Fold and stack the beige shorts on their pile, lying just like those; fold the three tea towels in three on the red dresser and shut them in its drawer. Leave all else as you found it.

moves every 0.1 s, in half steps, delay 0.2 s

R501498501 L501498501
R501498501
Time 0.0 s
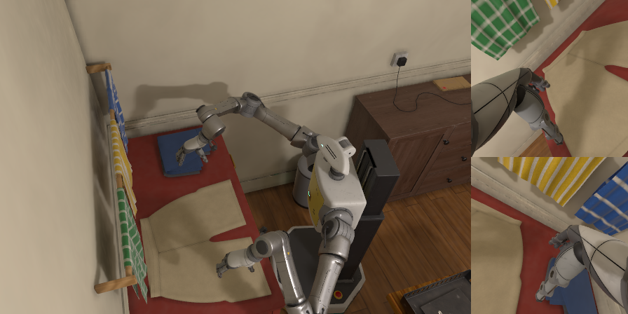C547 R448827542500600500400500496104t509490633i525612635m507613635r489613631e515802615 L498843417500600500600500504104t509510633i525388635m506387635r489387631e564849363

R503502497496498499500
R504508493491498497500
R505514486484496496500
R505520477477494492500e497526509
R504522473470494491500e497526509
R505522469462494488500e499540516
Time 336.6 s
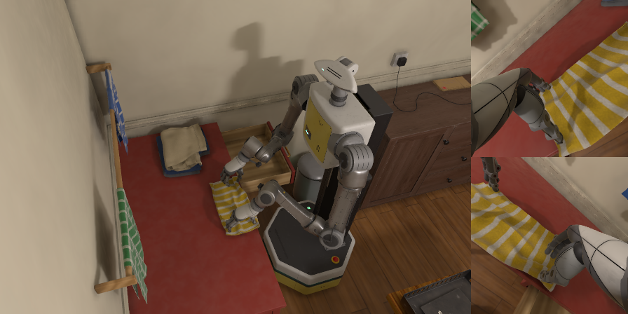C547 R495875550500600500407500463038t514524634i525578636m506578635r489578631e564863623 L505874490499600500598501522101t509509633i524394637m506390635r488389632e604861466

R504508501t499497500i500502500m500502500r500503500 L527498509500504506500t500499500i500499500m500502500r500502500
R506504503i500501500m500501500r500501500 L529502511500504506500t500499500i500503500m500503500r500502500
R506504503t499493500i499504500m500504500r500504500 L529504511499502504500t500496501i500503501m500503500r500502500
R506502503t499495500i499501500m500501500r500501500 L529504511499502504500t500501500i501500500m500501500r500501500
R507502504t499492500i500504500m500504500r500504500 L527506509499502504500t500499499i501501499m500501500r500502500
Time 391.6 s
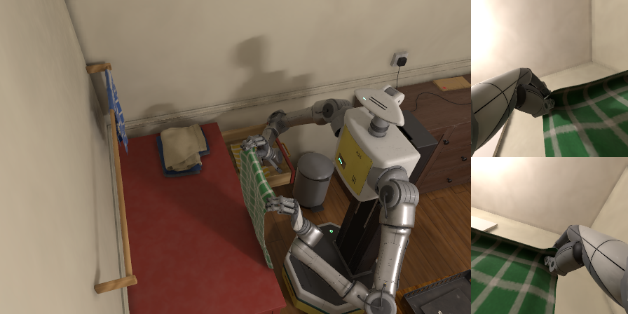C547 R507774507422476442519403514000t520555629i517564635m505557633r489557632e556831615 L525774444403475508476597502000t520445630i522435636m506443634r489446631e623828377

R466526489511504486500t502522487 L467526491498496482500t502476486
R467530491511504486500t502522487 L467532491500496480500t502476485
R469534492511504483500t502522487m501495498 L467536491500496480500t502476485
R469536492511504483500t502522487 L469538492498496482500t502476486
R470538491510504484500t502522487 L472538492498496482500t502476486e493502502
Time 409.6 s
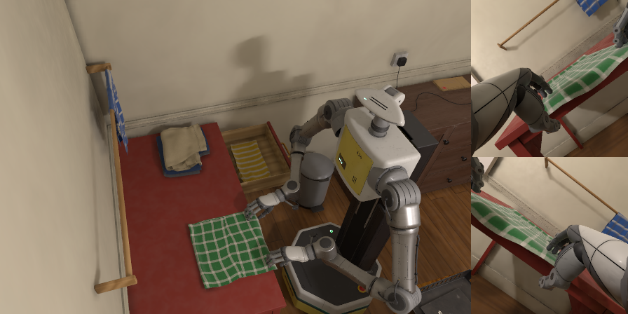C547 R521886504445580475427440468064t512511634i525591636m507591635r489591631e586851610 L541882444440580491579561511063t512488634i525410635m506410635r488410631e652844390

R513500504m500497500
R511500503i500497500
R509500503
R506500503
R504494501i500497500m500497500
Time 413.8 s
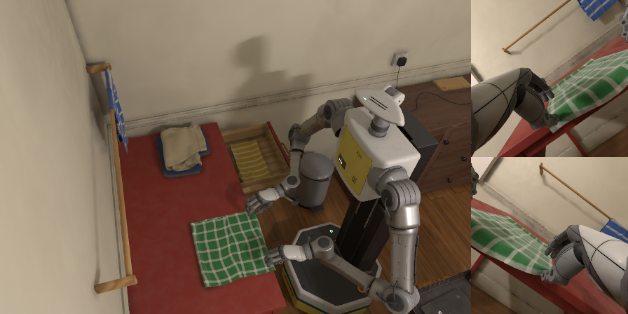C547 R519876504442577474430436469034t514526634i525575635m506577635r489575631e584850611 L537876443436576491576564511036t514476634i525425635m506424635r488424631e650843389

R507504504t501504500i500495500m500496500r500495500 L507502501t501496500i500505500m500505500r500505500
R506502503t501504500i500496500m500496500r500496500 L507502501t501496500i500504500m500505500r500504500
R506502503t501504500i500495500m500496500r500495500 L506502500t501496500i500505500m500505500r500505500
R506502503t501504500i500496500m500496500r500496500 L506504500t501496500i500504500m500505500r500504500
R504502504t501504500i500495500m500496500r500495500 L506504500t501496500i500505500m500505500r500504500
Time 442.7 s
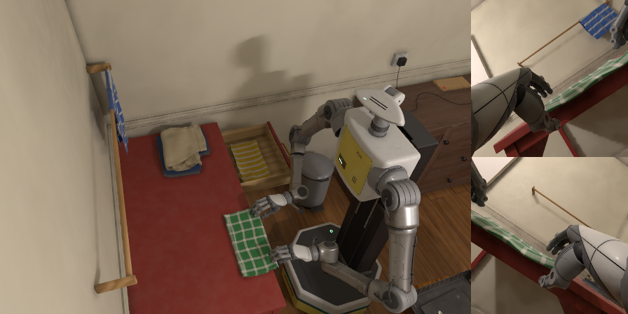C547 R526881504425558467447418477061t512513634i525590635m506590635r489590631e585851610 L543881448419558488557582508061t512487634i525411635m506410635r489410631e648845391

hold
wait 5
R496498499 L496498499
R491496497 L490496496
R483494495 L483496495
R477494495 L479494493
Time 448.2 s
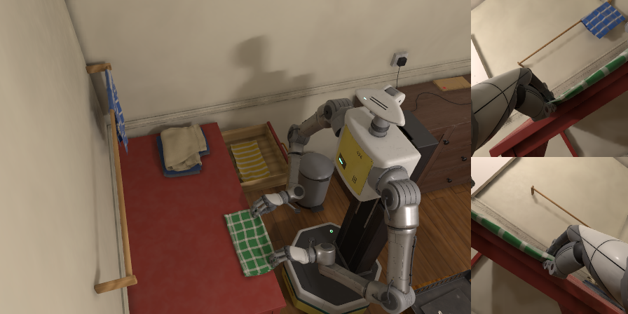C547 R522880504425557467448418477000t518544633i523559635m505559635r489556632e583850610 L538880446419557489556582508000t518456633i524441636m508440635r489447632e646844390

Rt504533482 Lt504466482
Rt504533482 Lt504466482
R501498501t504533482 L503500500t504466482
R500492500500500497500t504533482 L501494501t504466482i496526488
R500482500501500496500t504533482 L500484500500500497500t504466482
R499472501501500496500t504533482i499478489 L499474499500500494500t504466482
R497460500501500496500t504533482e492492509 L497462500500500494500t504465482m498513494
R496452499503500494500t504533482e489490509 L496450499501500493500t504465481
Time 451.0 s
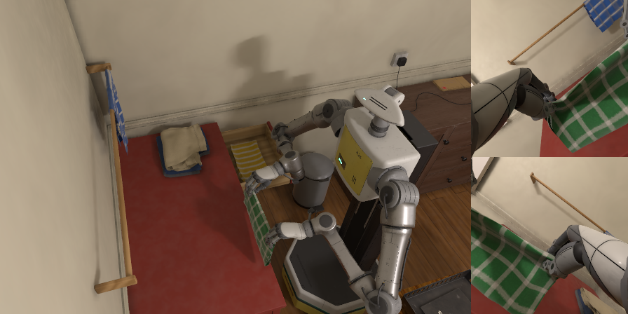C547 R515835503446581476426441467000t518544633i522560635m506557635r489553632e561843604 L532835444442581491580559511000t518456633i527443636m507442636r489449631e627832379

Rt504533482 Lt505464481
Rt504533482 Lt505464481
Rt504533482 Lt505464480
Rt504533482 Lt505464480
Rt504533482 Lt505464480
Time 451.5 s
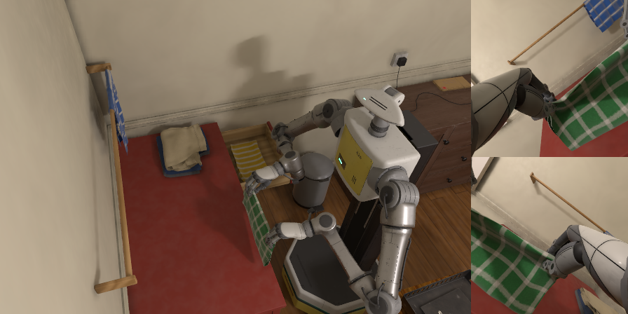C547 R515835503446581476426441467000t518544633i522560635m506557635r489553632e561843604 L532835444442581491580559511000t518456634i526443636m507442636r489449631e627832379

Rt504533482 Lt505464480
Rt504533482 Lt505464480
Rt504533482 Lt505464480
Rt504533482 Lt505464480
Rt504533482 Lt505464480
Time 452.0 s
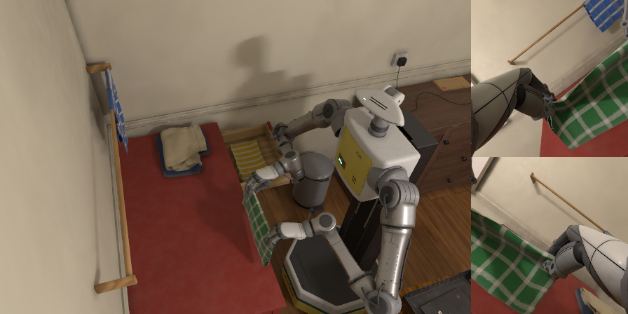C547 R515835503446581476426441467000t518544633i522560635m506557635r489553632e561843604 L532835444442581491580559511000t518456634i526443636m507442636r489449631e627832379

Rt504533482 Lt505464480
Rt504533482 Lt505464480
Rt504533482 Lt505464480
Rt504533482 Lt505464480
Rt504533482 Lt505464480
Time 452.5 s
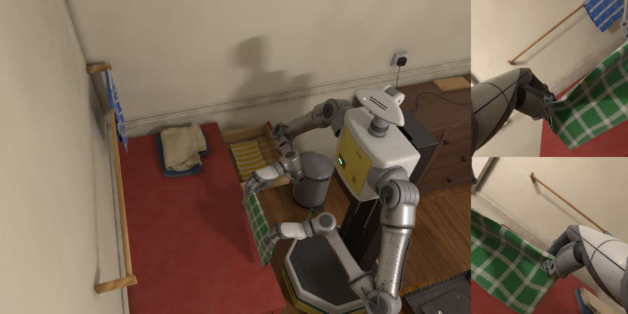C547 R515835503446581476426441467000t518544633i522560635m506557635r489553632e561843604 L532835444442581491580559511000t518456634i526443636m507442636r489449631e627832379

Rt504533482 Lt505464480
Rt504533482 Lt505464480
Rt504533482 Lt505464480
Rt504533482 Lt505464480 B500498496
Rt504533482 Lt505464480 B499492485
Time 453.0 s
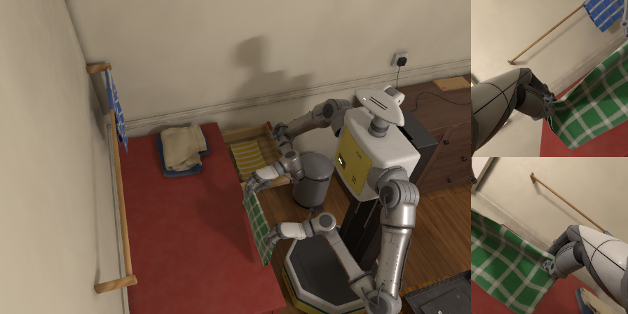C547 R515835503446581476426441467000t518544633i522560635m506557635r489553632e561843604 L532835444442581491580559511000t518456634i526443636m507442636r489449631e627832379

Rt504533482 Lt505464480 B497485471
Rt504533482 Lt505464480 B496478458
Rt504533482 Lt505464480 B495472446
Rt504533482 Lt505464480 B494467436
Rt504533482 Lt505464480 B493464429
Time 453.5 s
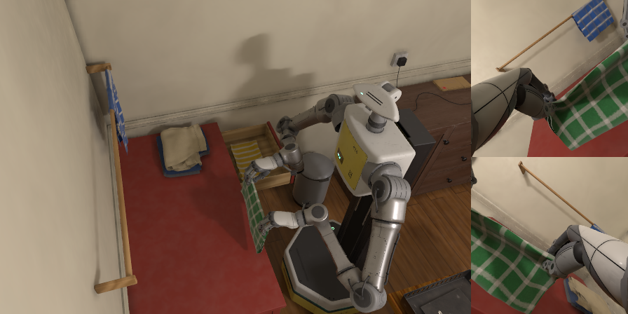C547 R514835523444581482423441475000t518544633i522560635m506557635r489553632e568843617 L525835462441581497581559503000t518456634i526443636m507442636r489449631e616832387

Rt504533482 Lt505464480 B493463427
Rt504533482 L503498500500500500500t505464481 B493463427
Rt504533482 Lt505464481 B493465430
Rt504533482 Lt505464481 B494468436
Rt504533482 Lt505464480 B495472445
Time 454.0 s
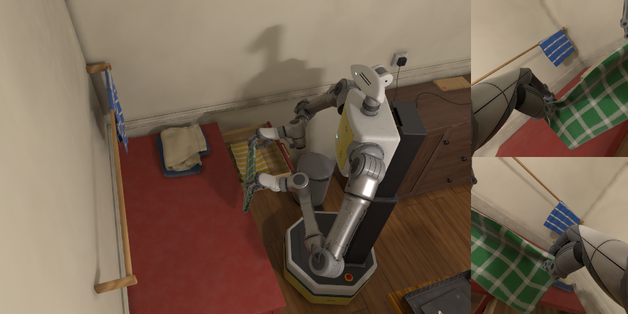C547 R520835577441581497419441496000t518544633i522560635m506557635r489553632e597843652 L515835516442581513579559482000t518456634i526443636m507442636r489449631e584832417

Rt504533482 Lt505464480 B496478457
Rt504533483 Lt505464481 B497485471
Rt504533483 Lt505464481 B499492485
Rt504533482 Lt505464481
Rt504533482 Lt505464481
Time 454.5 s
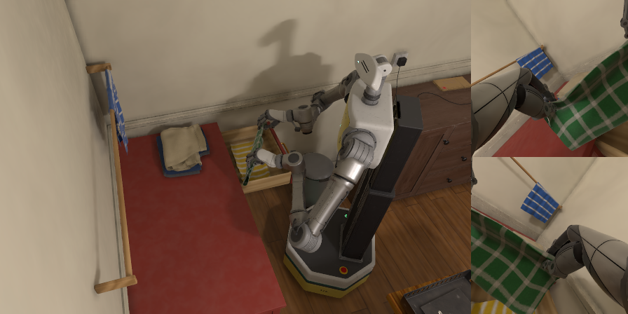C547 R532835609441581506420441509000t518544633i522560635m506557635r489553632e622843672 L517835549445581522575559469000t518456634i526443636m507442636r489449631e567832444

Rt504533482 Lt505464480m498514493
Rt504533482 Lt505464480i493526488
Rt504533482 Lt505464480
Rt504533482 Lt505464481
Rt504533482 Lt505464480
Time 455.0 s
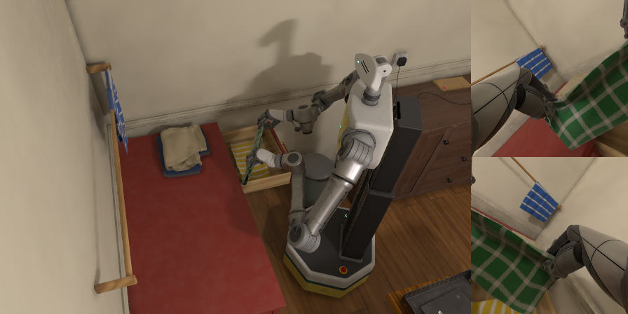C547 R532835609441581507420441509000t518544633i522560635m506558635r489553632e624843673 L517835549445581522575559469000t518456634i526443637m504445635r489449631e566832445

Rt504533482 Lt505463480
Rt504533482 Lt505463480
Rt504533482 Lt505463480
Rt504533482 Lt505463480
Rt504533482 Lt505463480
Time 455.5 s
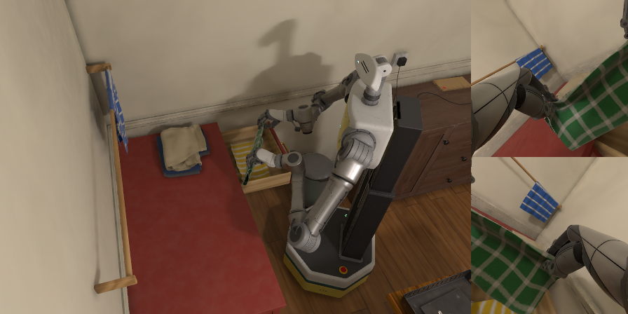C547 R532835609442581507420441509000t518544633i522560635m506558635r489553632e623843673 L517835549445581522575559469000t518456634i526444636m504445635r489449631e566832445

Rt504533482 Lt505463480
R499498501t504533482 L501498501t505463480
R496498504500498500500t504533482 L502498504500498500500t505463480
R490498510500496500500t504533482 L500498508t505463480
R485500516500494497500t504533482 L499498513499496499500t505463480
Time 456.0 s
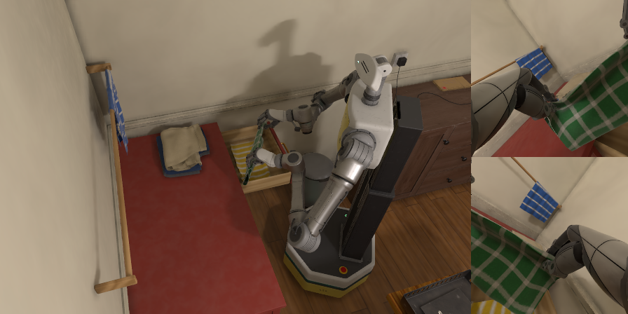C547 R531835609442581507420441509000t518544633i522560635m506558635r489553632e623843673 L516835549445581522575559469000t518456634i526444636m504445635r489449631e566832445

R476500522500492497500t504533482 L495500517498494496500t505463480
R469500526500492497500t504533482 L493502521498492496500t505463480
R464502529500490497500t504533482e494460538 L493502524500492497500t505463480
R462504530500488497500t504533482 L493504527500492497500t505463480
R460504533498486496500t504533482 L492506528498490496500t505463480
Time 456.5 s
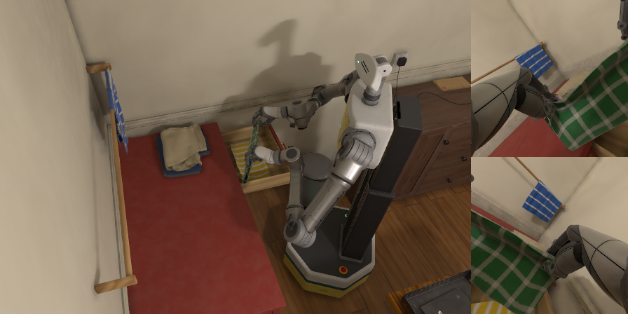C547 R525836614443582503418443504000t518544633i522560635m506558635r489553632e623837679 L515836553446582519578557473000t518456634i526444636m504445635r489449631e563836452

R460506533498486496500t504533482 L492506528498490496500t505463480
R460508533500488497500t504533482 L494506530498490496500t505463480e481512551
R460508531500488497500t504533482 L492508528498490496500t505463480
R461508529500488494500t504533482 L491508530498490496500t505463480
R461508529500488494500t504533482 L491508530498490496500t505463480
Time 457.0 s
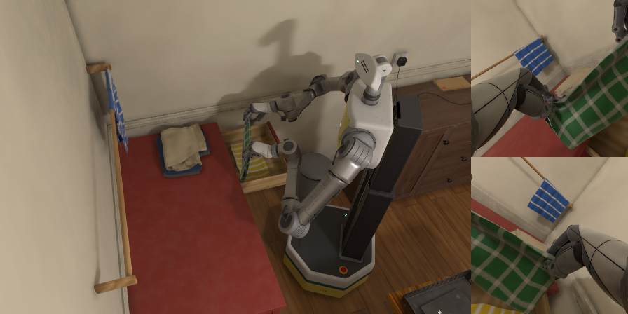C547 R514838622447585496416447494000t518544633i522560635m506558635r489553632e622827688 L512838561448585513582553479000t518456634i526444636m504445635r489449631e559840466

R474504522500492497500t504533482 L493506521t505463480
R490500510t504533482 L500502508499498499500t505463480
Rt504533482 Lt505463480
Rt504533482 Lt505463480
Rt504533482 Lt505463480
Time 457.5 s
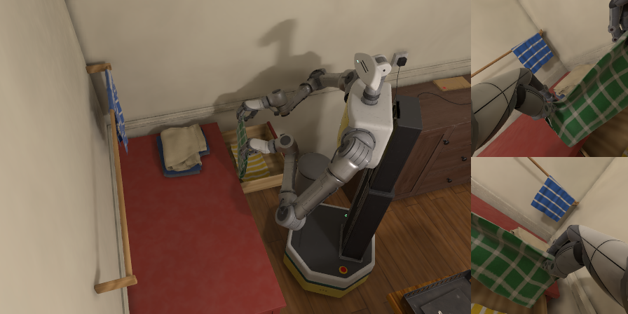C547 R506840628450586493415449488000t518544633i522560635m506558635r489553632e619820692 L510840567450586509585551484000t518456634i526443636m504445635r489449631e557843476

Rt504533482 Lt505463480
Rt504533482 Lt505463480
Rt504533482 Lt505463480
Rt504533482 Lt505463480
Rt504533482 Lt505463480
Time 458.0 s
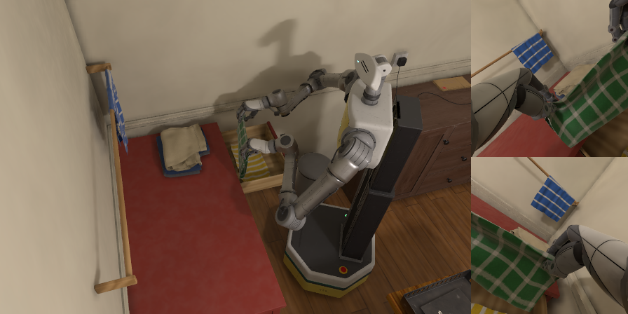C547 R507840628450586493415449488000t518544633i522560635m506558635r489553632e619820692 L510840567450586509585551483000t518456634i526443636m504445635r489449631e557843476

Rt504533482 Lt505463480
Rt504533482 Lt505463480
Rt504533482 Lt505463480
Rt504533482 Lt505463480
Rt504533482 Lt505463480
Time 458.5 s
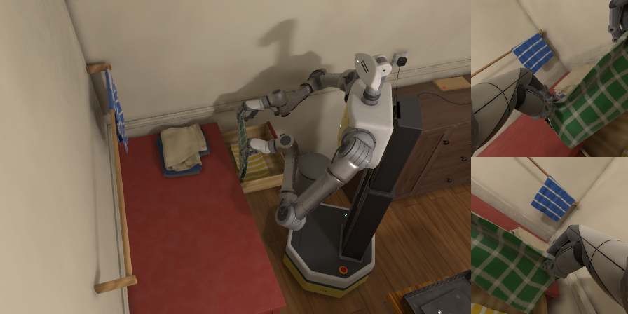C547 R507840628450586493415449488000t518544633i522560635m506558635r489553632e619820692 L510840567450586509585551483000t518456634i526443636m504445635r489449631e557843476

Rt504533482 Lt505463480
Rt504533482 Lt505463480
Rt504533482 Lt505463480
Rt504533482 Lt505463480
Rt504533482 Lt505463480
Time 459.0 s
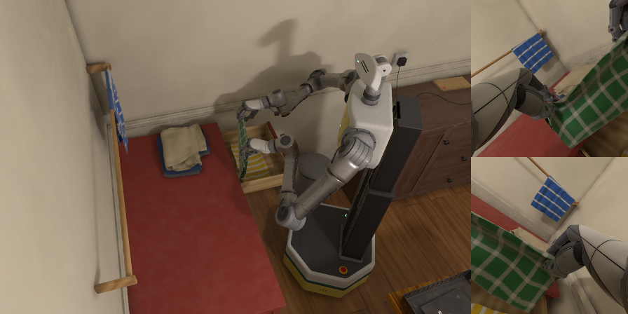C547 R507840628450586493415449488000t518544633i522560635m506558635r489553632e619820692 L510840567450586509585551483000t518456634i526443636m504445635r489449631e557843476

Rt504533482 Lt505463480
Rt504533482 Lt505463480
Rt504533482 Lt505463480
Rt504533482e503520489 Lt505463480
Rt504533482e509548470 Lt505463480
Rt504533482e515564456 Lt505463480
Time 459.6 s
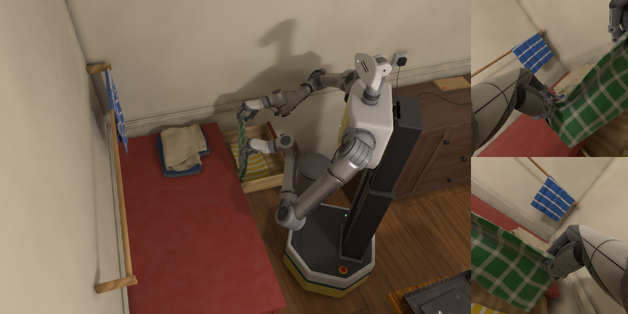C547 R507840628450586493415449488000t518544633i522560635m506558635r489553632e619820692 L510840567450586509585551483000t518456634i526443636m504445635r489449631e557843476

Rt504533482e515564450 Lt505463480
Rt504533482e508544463 Lt505463480
Rt504533482 Lt505463480
Rt504533482 Lt505463480
Rt504533482 Lt505463480
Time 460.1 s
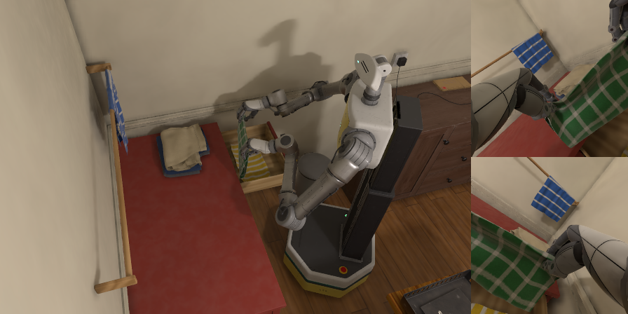C547 R507840627450586492415449488000t518544633i522560635m506558635r489553632e623833683 L511840566450586509585551483000t518456634i526443636m504445635r489449631e557843476

R501498499t504533482 L501498499t505463480
Rt504533482 Lt505463480
Rt504533482 L501498499t505463480
R496498504501498499500t504533482 L500498503501498499500t505463480
R489500509t504533482 L499500510t505463480
R478502517500496497500t504533482 L495504520500494497500t505463480
R469506523500492494500t504533482 L493508527498492493500t505463480
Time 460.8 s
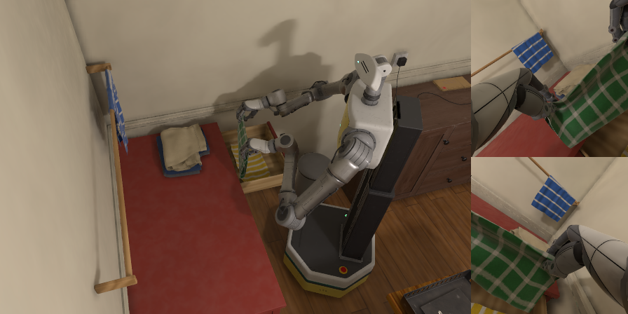C547 R506840628450587493414450487000t518544633i522560635m506558635r489553632e623833683 L510840567451587509585550485000t518456634i526443636m504445635r489449631e557843477

R462514530503490491500t504533482 L492514534500490492500t505463480e490502554
R460520533503490491500t504533482 L492520537498488490500t505463480
R462526530501488490500t504533482 L495528534498486490500t505463480
R468532525503488489500t504533482 L498532528498488490500t505463480
R475538518503490489500t504533482 L499540521498490490500t505463480
